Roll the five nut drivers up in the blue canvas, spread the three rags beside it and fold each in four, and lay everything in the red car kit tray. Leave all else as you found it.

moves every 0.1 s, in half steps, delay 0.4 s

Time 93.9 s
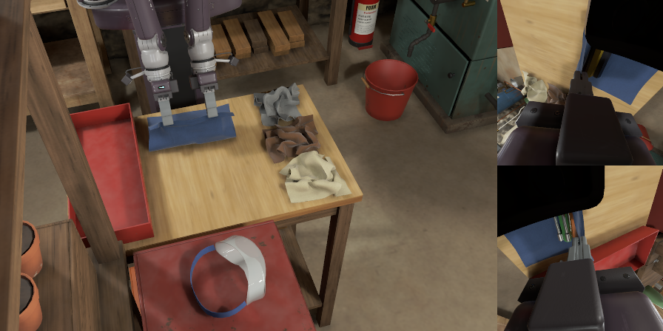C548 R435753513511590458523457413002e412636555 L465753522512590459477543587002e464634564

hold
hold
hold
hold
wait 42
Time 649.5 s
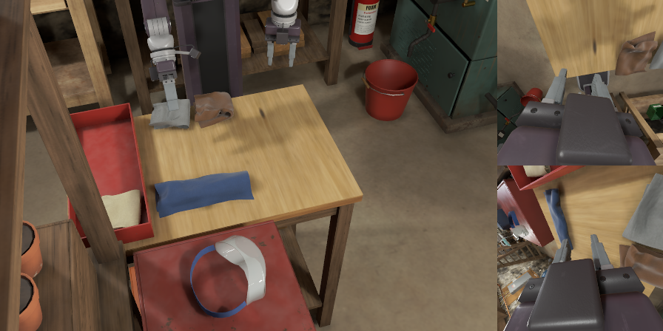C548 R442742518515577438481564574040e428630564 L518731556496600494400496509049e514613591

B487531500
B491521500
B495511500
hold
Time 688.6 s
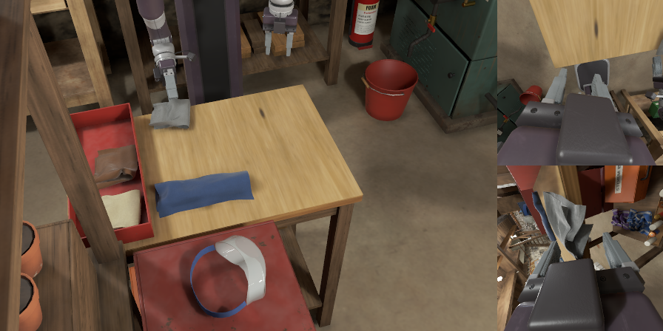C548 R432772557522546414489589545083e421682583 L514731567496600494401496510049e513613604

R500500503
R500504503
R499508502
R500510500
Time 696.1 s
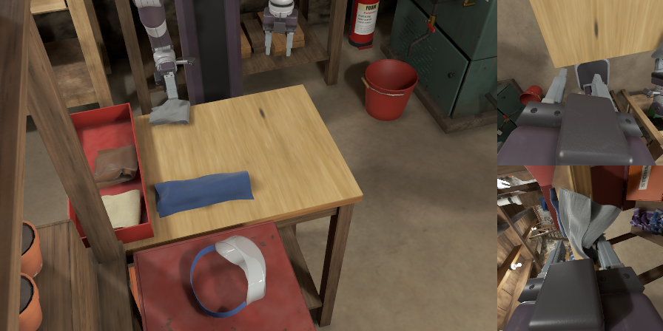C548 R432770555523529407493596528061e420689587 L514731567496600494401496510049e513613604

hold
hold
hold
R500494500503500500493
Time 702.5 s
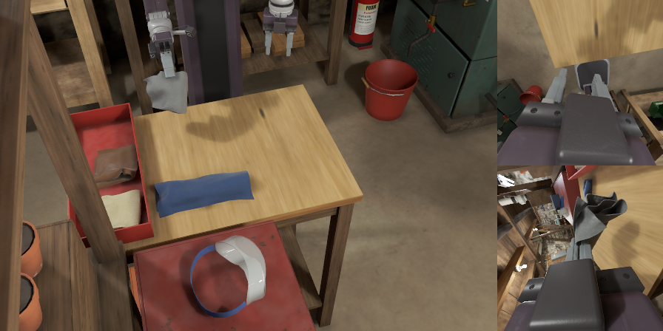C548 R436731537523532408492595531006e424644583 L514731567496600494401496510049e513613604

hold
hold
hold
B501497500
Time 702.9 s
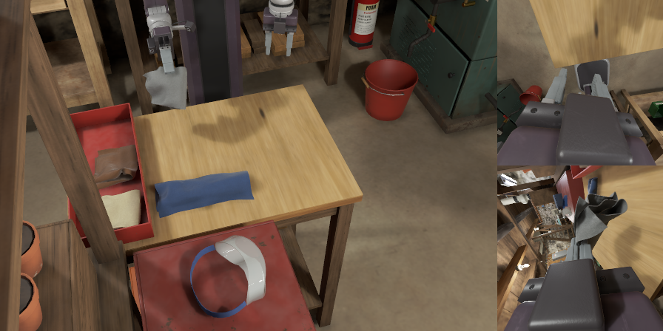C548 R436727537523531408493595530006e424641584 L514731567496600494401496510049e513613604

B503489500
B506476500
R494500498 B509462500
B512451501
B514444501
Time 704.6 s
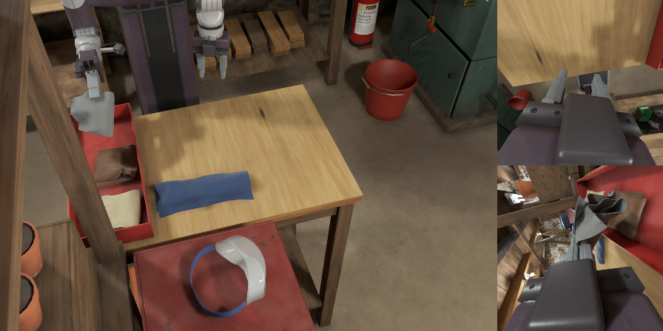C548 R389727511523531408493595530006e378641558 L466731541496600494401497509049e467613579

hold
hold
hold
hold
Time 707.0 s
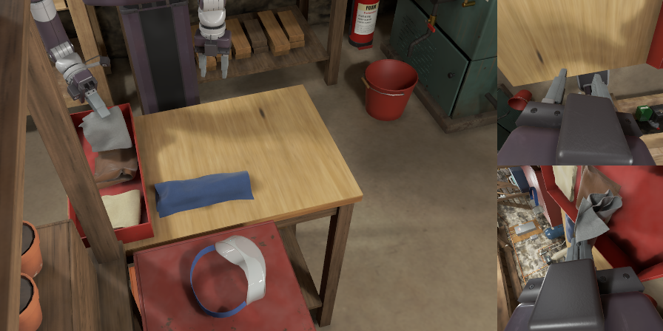C548 R392744512556551435466586539006e359646553 L467731542496600494401496509049e467613579

R502512501502498504500
R503524500506496505500
R502524504509498508500
R498518512511502509500
R496514520511506509500
R495512525512506510500
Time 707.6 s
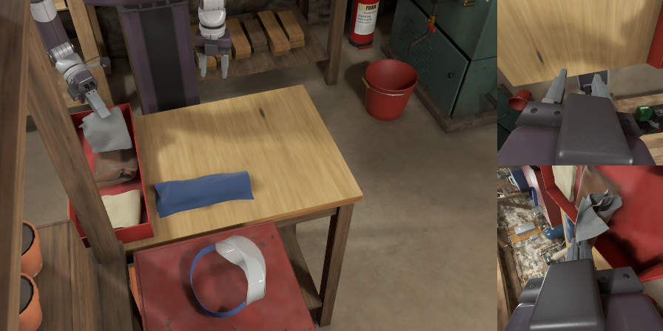C548 R392745511556552436465585539006e360646552 L467731542496600494401496509049e467613579

R496512526512508513500
R496512523512508513500
R498516524514508512500
R496518523517510511500
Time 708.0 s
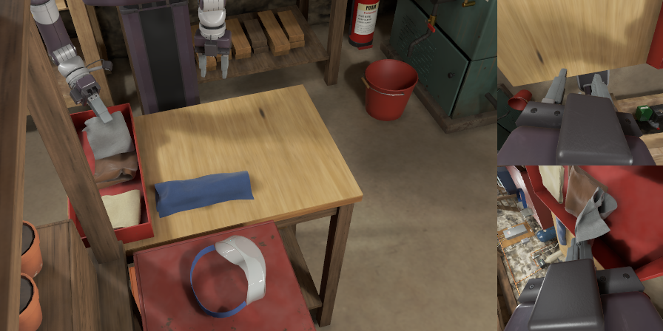C548 R391750513552560439461580546006e361647552 L467731542496600494401496509049e467613579

R498520521518510513500
R497520519517510511500
R497516516512510510500
R500510513509508508500
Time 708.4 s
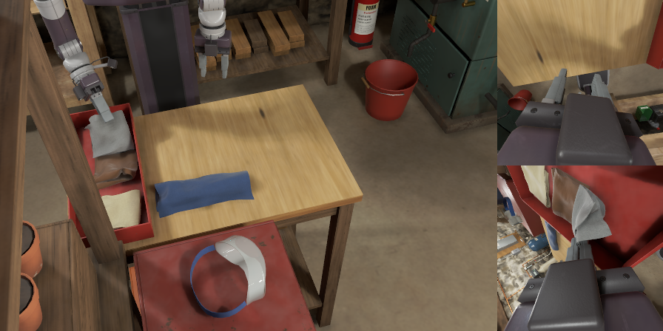C548 R391753518543569443458572555006e365644552 L467731542496600494401496509049e467613579

R499504507506504505500
hold
hold
hold
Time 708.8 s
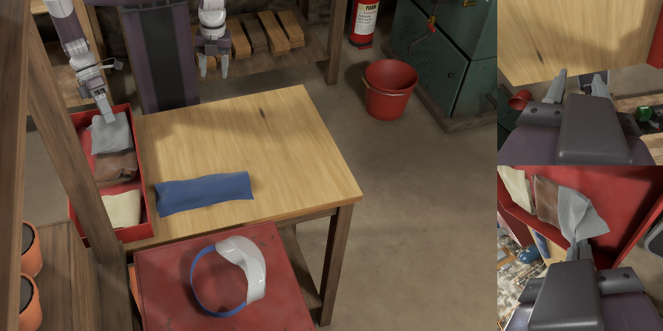C548 R390758521533579448457561566006e371643553 L467731542496600494401496509049e467613579

R500498503
hold
hold
hold
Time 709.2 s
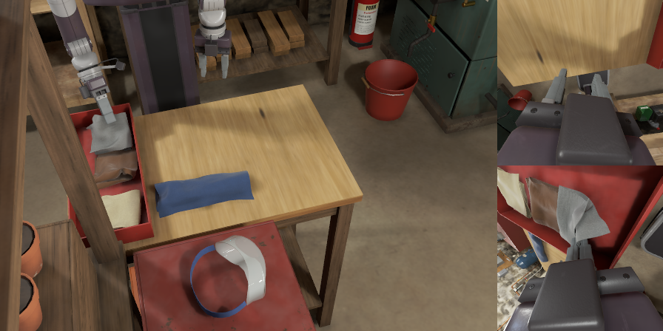C548 R390759522531581450457559569006e372643553 L467731542496600494401496509049e467613579

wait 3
R500500503
R500504506503502503500
R499508507507506504500
R499508510509506505500
R499508510509506505500
R498508512509506505500
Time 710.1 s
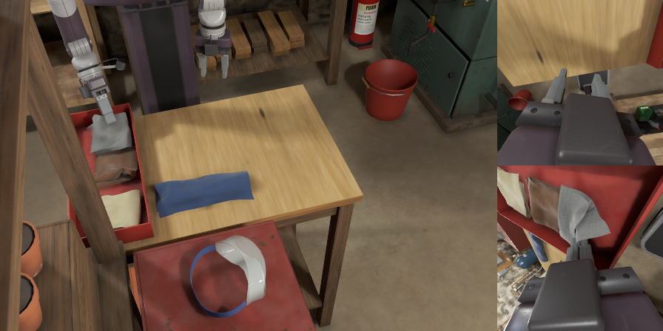C548 R390759522531581450457559569006e372643553 L467731542496600494401496509049e467613579

R498508512509506505500
R501508511509506505500
R499510510509506505500
R499510510510506506500
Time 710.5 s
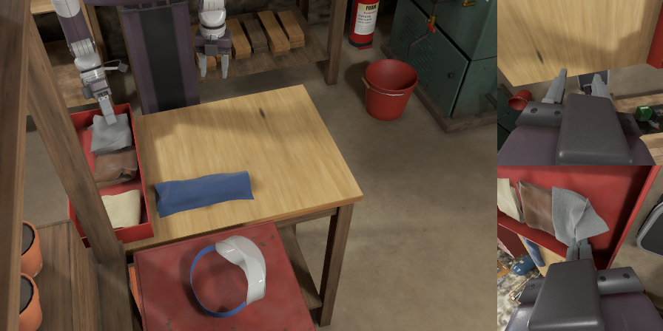C548 R390761524526585454459553574006e375643553 L467731542496600494401496509049e467613579

R499510510510506506500
R498510509510508506500
R498510509510508506500
R501508508512506505500
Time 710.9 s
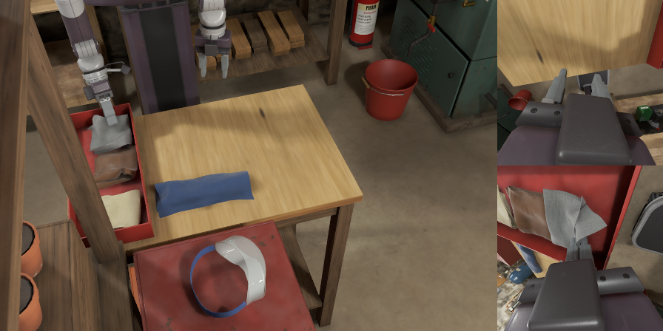C548 R390764526521589459461546580006e377643552 L467731542496600494401496509049e467613579

R500504506
hold
hold
hold
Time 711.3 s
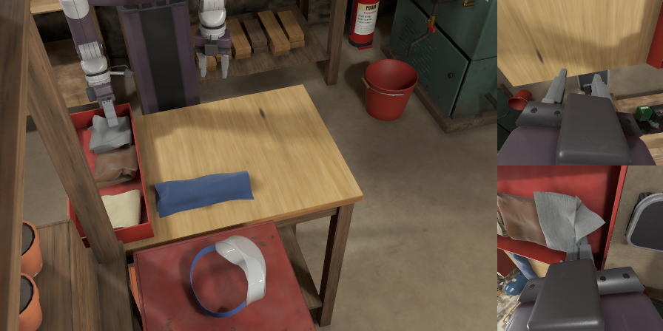C548 R389766527515593465463538585006e380643552 L467731542496600494401496509049e467613579

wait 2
R499498502500500500509
hold
R500498503502502501510
R500498503502502501503
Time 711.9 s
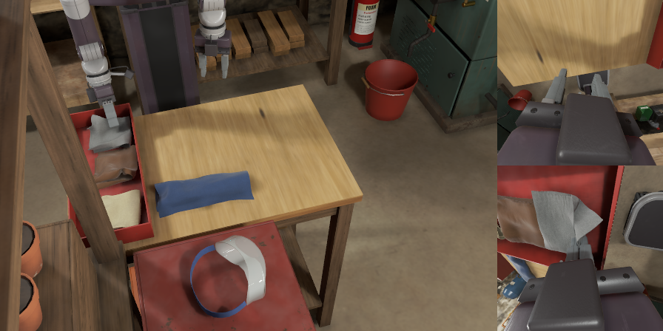C548 R389766528514593467464536586006e381643552 L467731542496600494401496509049e467613579

R500496503502500501497
R500496503502500501500
R500498503504502501504
R499498504506502502500
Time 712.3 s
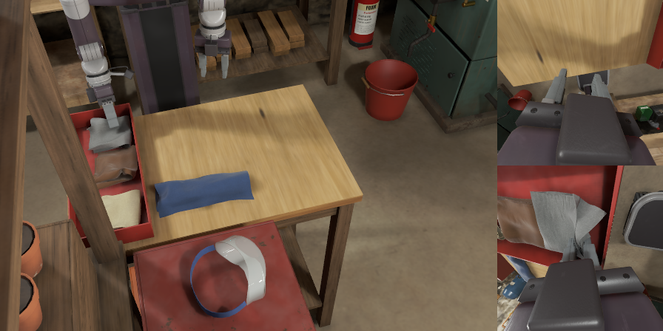C548 R389766528514594467464535586016e381643552 L467731542496600494401496509049e467613579

R499496504506502502500
R500492506506502502500
R499490507507502504500
R499488507507502504500
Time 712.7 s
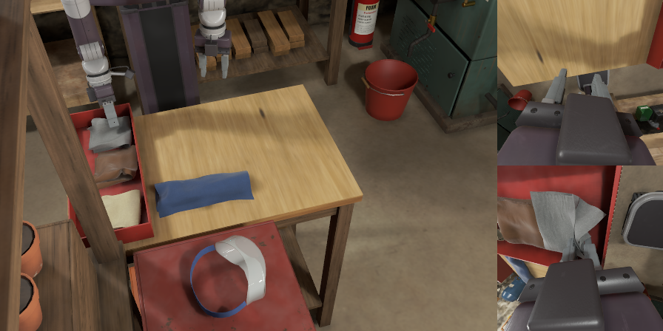C548 R389766528513594469464533587018e381643552 L467731542496600494401496509049e467613579

R499488507506504502503
R499488507506504502500
R498488506504502501500
R498488506504502501500
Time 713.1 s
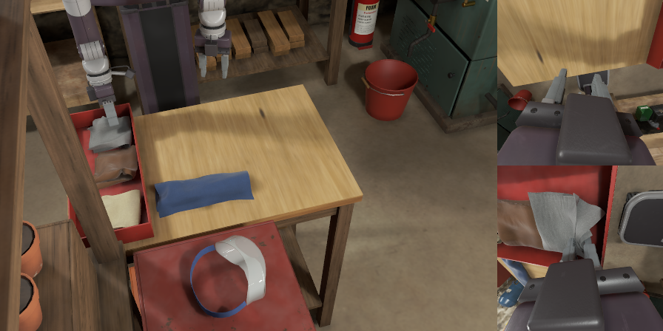C548 R389765529510596474465528589018e382641552 L467731542496600494401496509049e467613579

R498488506
R499486507
R500486506500502500500
R499488504
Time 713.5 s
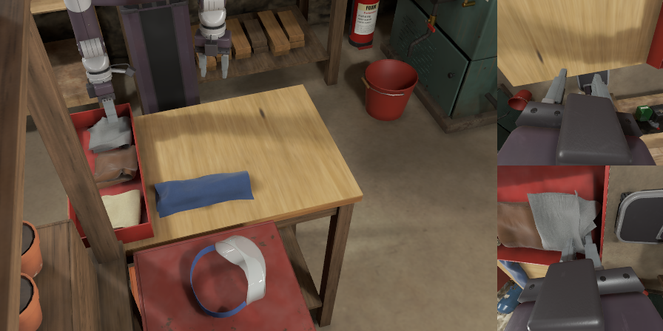C548 R389763530508597478467524591021e383638553 L467731542496600494401496509049e467613579

R499488504
R499488504497502500500
R500488503
R500488503
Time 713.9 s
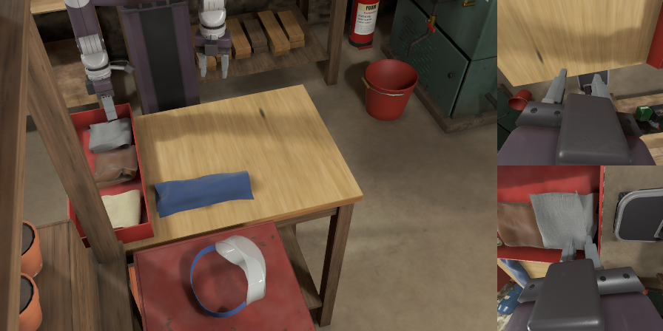C548 R389760531508597479468523592021e383635553 L467731542496600494401496509049e467613579

R500486503500502500500
R499486504
R499488504498502499505
R502488501
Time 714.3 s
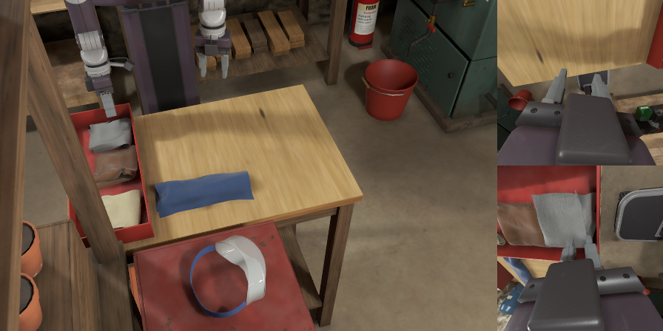C548 R388758531507597477469524592021e382633555 L467731542496600494401496509049e467613579

R500486500497502500500
R500486500497502500500
R502488501
R503488500497502497500
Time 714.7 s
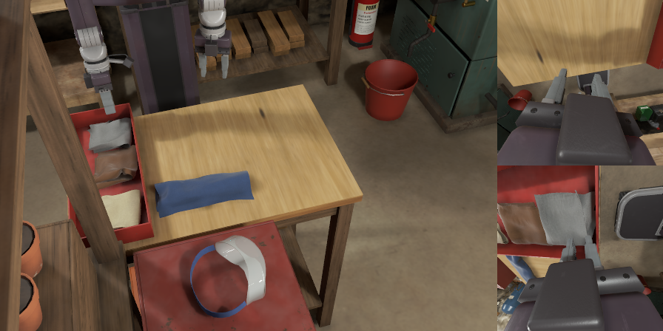C548 R388755532507597477470524592025e382631556 L467731542496600494401496509049e467613579

R501486498496502499500
R500486500497502500500
R500486500497502500500
R501488498
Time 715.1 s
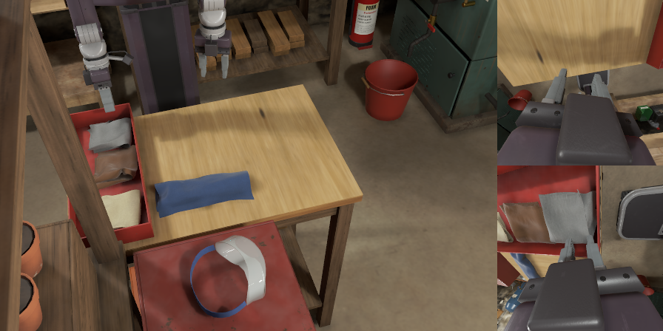C548 R389753531507597475471526592026e382629557 L467731542496600494401496509049e467613579

R501488498498502499500
R501486498496502499500
R501486498496502499504
R502488501
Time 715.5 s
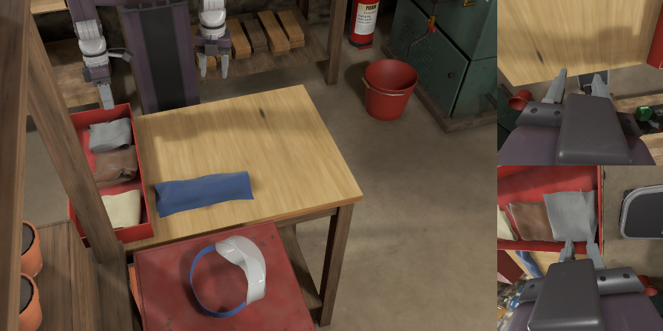C548 R389750531507596473473528592026e382627559 L467731542496600494401496509049e467613579

R500488500497502500500
R501486498496502499500
R501486498496502499500
R501488498496502499500
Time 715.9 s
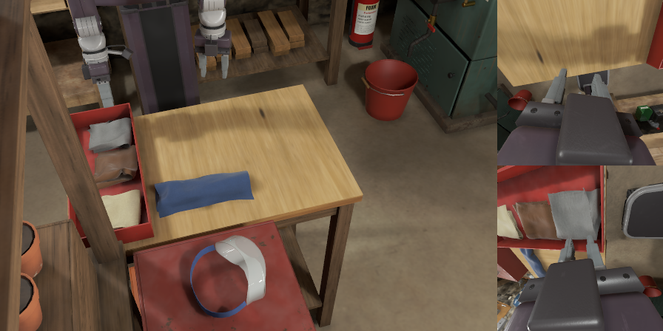C548 R389748530508595471474530592030e382625560 L467731542496600494401496509049e467613579

R501488498
R501488498497502497500
R501486498
R501486498496502499500
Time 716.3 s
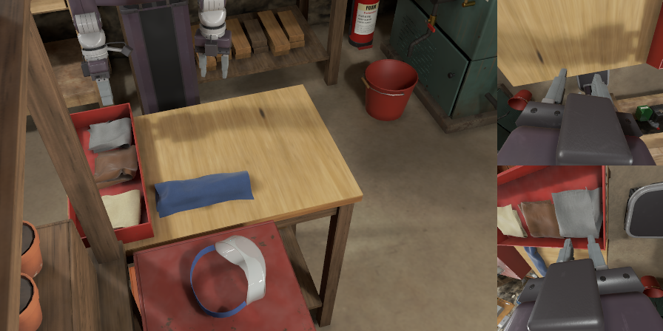C548 R389745530508595468476533591030e382623561 L467731542496600494401496509049e467613579

hold
hold
R500498503
hold
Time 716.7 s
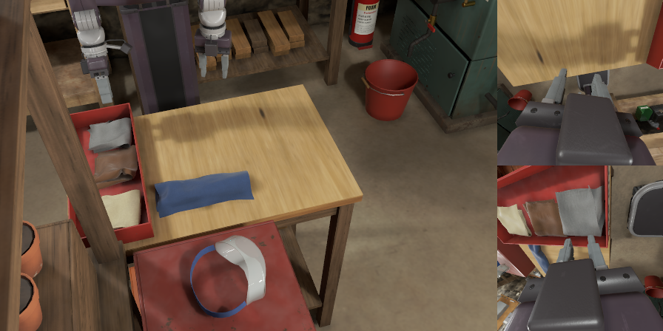C548 R390743529509594466477535591030e382621563 L467731542496600494401496509049e467613579

hold
B506500500
B519501500
B533502499
B544503499
B550503499
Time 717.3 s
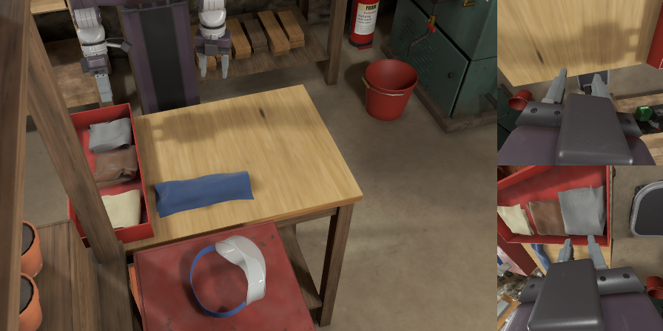C548 R390742529509593465478536591030e382620563 L467731542496600494401496509049e467613579

B550503499
B543502499
B530502499
B515501500
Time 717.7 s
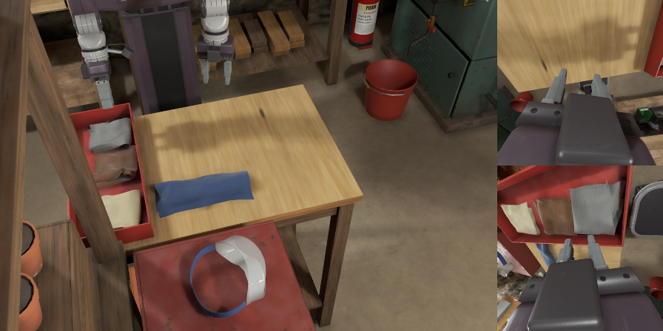C548 R393742518509593465478536590030e386620552 L471731531496600493401497510049e470614567

hold
hold
hold
hold
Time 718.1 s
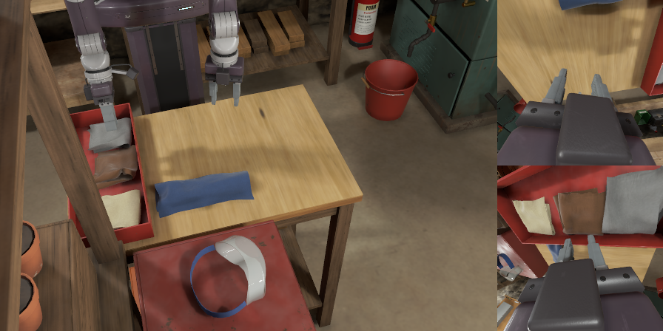C548 R399742498508593465478536591030e391620534 L476732511496600494401496510049e475613550

hold
hold
hold
hold
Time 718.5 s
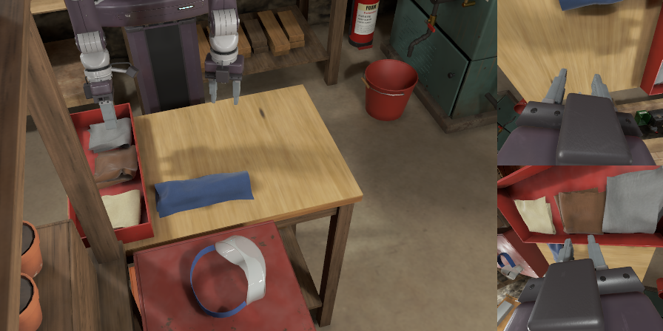C548 R399741500509593465478536591030e391620534 L476731513496600494401497510049e476613549

hold
R501496498500492503503 L501500498500502500503
R505496494502484507506 L501500496500506500500
R506494492502476510500 L502500494498508499500
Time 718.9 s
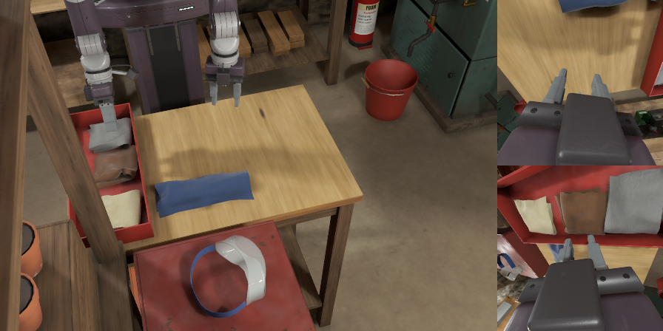C548 R399742498508593465478536591030e391620533 L476731511496600494401496510049e476613549

R508492491502472510500 L501500493498510499500
R508492491502468513500 L501500493498512499500
R509492489502466513505 L501500493498512499503
R509492489504464511500 L501500490497512497500
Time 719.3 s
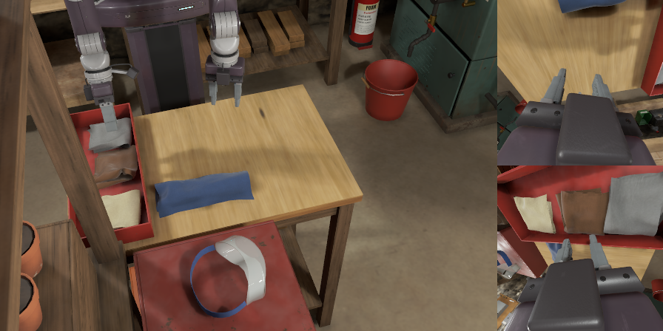C548 R399742498508594466472535590036e391620533 L476731511496600494401496512052e476614548

R509494489504464511500 L502500488497512497500
R510494488504464511500 L502500488498512499500
R510494488502464510504 L502500488498514499500
R510494488502464510500 L502502488497514500500
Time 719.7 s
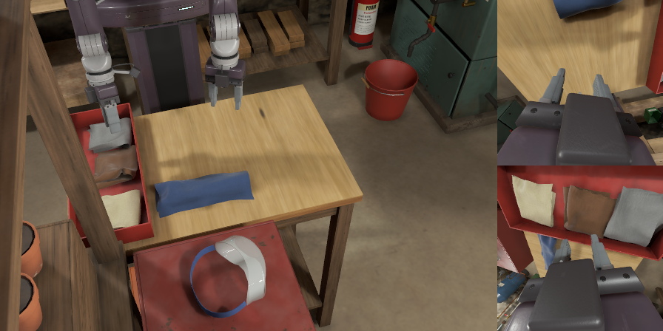C548 R401740496507595469449530581041e392619533 L477732509496600493402498520055e476615548

R512496489502464510503 L501502490496514499503
R512494486502464510500e506506500 L502500488497514497500e501504496
R512496486501464508500e504506501 L502500488498514499505
R513496488501464508500e504508498 L502502488498514499500e502506494
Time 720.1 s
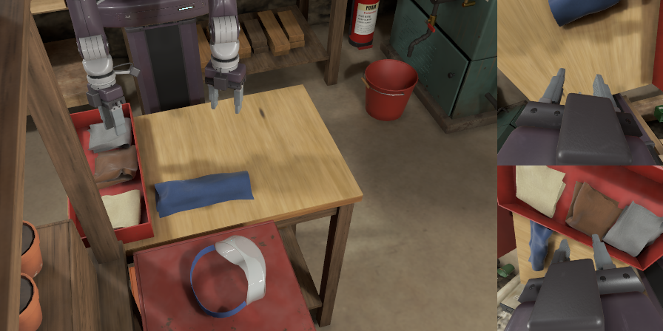C548 R403739492507596474427523565045e393619532 L477732506497600492404499529055e476616547

R513496488501464508505 L502502486497514497500
R513498488501464508500 L500504484497514497500
R514500486499464507500 L500504484498516499503
R516500484499464507500 L500502484498516499500
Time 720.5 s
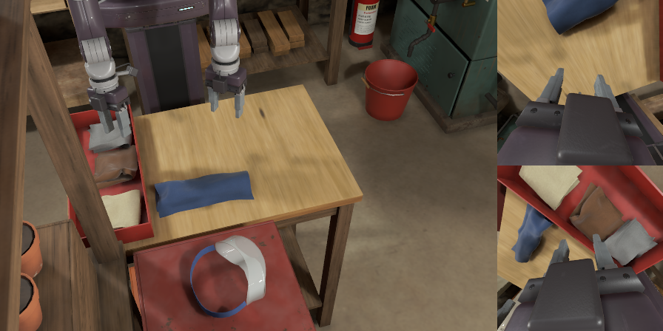C548 R405739489506597477411516543048e394620531 L477733503497600491408500539060e476617545

R516500484500464506504 L500504484497516497500
R519500484500462506500 L500504482497516497500
R517502486499462507500 L500504482497518497503
R519502484499464507500 L500506482496518499500
